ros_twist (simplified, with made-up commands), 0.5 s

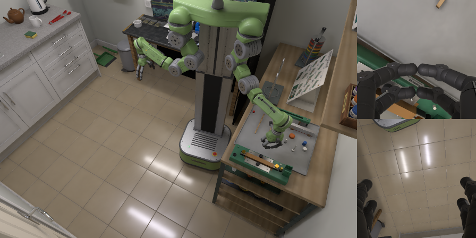R 21 -514 143, 0 0 -100, 95 -31 0, 126, tips 18 -74 147, 18 74 147, -18 74 147, -18 -74 147. L 364 466 96, 0 -1 -100, -40 92 -1, 0, tips 18 9 130, 18 -7 130, -18 -8 130, -18 8 130. Base. Camera 1246 241 1341, -57 -24 -79, -34 94 -4

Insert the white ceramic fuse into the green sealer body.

right_twist: {linear: {x: 0.000, y: 0.000, z: 0.000}, angular: {x: 0.00, y: 0.00, z: 0.00}}
right_gripper: {position: 0.126}
right_thumb: {thumb_x: 0.000, thumb_y: 0.000, thumb_z: 0.000}
right_index: {index_x: 0.000, index_y: 0.000, index_z: 0.000}
right_middle: {middle_x: 0.000, middle_y: 0.000, middle_z: 0.000}
right_ring: {ring_x: 0.000, ring_y: 0.000, ring_z: 0.000}
left_twist: {linear: {x: -0.155, y: 0.171, z: -0.065}, angular: {x: 0.00, y: 0.00, z: 0.46}}
left_gripper: {position: 0.014}
left_thumb: {thumb_x: 0.000, thumb_y: 0.008, thumb_z: 0.001}
left_index: {index_x: 0.000, index_y: -0.009, index_z: 0.001}
left_middle: {middle_x: 0.000, middle_y: -0.008, middle_z: 0.001}
left_ring: {ring_x: 0.000, ring_y: 0.008, ring_z: 0.001}
cmd_vel: {linear: {x: 0.000, y: 0.000}, angular: {z: 0.000}}
